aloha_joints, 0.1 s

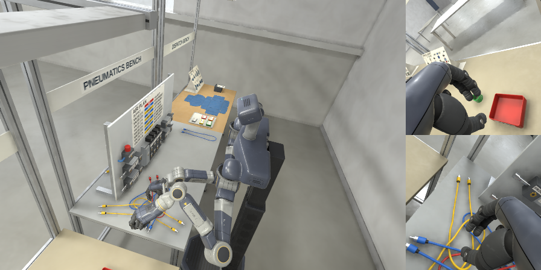R joints -85 53 55 72 -58 -70 34, 453 200 1012, 2 10 -100, 100 0 2, 24, tips 15 28 124, 23 67 125, 6 67 125, -10 40 66, -22 39 59. L joints 92 60 -64 123 35 -93 43, 405 452 1154, 17 13 -98, -77 -60 -21, 27, tips 15 -26 124, 23 -68 125, 6 -68 125, -10 -40 66, -22 -39 60. Torso joints 691. Base. Camera 125 981 2047, 12 -82 -55, -96 -24 14
[1.611, 1.045, -1.124, 2.155, 0.617, -1.620, 0.745, 0.28, 0.015, -0.026, 0.124, 0.023, -0.068, 0.125, 0.006, -0.068, 0.125, -0.010, -0.040, 0.066, -0.022, -0.039, 0.060, -1.488, 0.931, 0.955, 1.265, -1.020, -1.221, 0.596, 0.25, 0.015, 0.028, 0.124, 0.023, 0.067, 0.125, 0.006, 0.067, 0.125, -0.010, 0.040, 0.066, -0.022, 0.039, 0.059, 0.691, 0.000, 0.000, 0.000]

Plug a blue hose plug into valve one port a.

[1.610, 1.045, -1.124, 2.155, 0.617, -1.621, 0.745, 0.29, 0.015, -0.025, 0.124, 0.023, -0.068, 0.125, 0.006, -0.068, 0.125, -0.010, -0.041, 0.066, -0.021, -0.040, 0.060, -1.481, 0.890, 0.962, 1.125, -1.034, -1.107, 0.737, 0.28, 0.015, 0.026, 0.125, 0.023, 0.068, 0.125, 0.006, 0.068, 0.125, -0.010, 0.040, 0.066, -0.022, 0.040, 0.060, 0.691, 0.000, 0.000, 0.000]
